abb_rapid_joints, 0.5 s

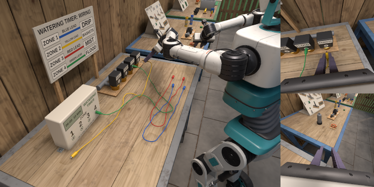R joints 94 28 -102 100 -133 94 108, 603 -201 145, 61 -41 -68, -56 -83 0, 35. L joints 82 7 -89 50 -135 79 85, 719 168 84, 50 37 -78, 60 -80 0, 12. Torso joints 355. Base. Camera -302 843 691, 69 -42 -59, -53 -85 -1
T_ROB_R: MoveAbsJ [94.2,27.6,-102.2,99.5,-133.2,93.8,108.4], vmax, fine, tool0;
T_ROB_R: g_MoveTo 34.5;
T_ROB_L: MoveAbsJ [81.9,7.3,-89.4,50.2,-134.9,79.3,85.4], vmax, fine, tool0;
T_ROB_L: g_MoveTo 12.1;
Set_torso [354.9];
Set_base [0.0,0.0,0.0];

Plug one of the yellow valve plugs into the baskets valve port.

T_ROB_L: MoveAbsJ [81.8,6.2,-89.0,45.2,-134.6,76.5,82.3], vmax, fine, tool0;
T_ROB_L: g_MoveTo 0.0;
